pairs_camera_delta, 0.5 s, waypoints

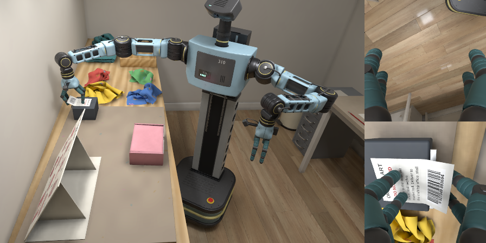R -562 -113 1444, 3 82 58, -99 9 -7, 60, tips 19 -41 133, 19 35 133, -19 35 133, -19 -36 133. L 319 115 1149, -8 82 57, 31 -52 79, 112, tips 19 67 131, 19 -66 131, -19 -66 131, -19 66 131. Base. Camera 1669, 8 -82 -57

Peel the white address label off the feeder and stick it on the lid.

R: position x=-1 y=-1 z=-1 rotation rx=+0.1 ry=-0.3 rz=+0.4 grip=-8 thumb thumb_x=+0 thumb_y=+8 thumb_z=-1 index index_x=+0 index_y=-2 index_z=-2 middle middle_x=+0 middle_y=-2 middle_z=-2 ring ring_x=+0 ring_y=+3 ring_z=-2 | L: position x=+0 y=+0 z=+0 rotation rx=+0.0 ry=-0.1 rz=+0.1 thumb thumb_x=+0 thumb_y=+0 thumb_z=+0 index index_x=+0 index_y=+1 index_z=+0 middle middle_x=+0 middle_y=+0 middle_z=+0 ring ring_x=+0 ring_y=+0 ring_z=+1 | base forward=+0 left=+0 turn_left=+0.0
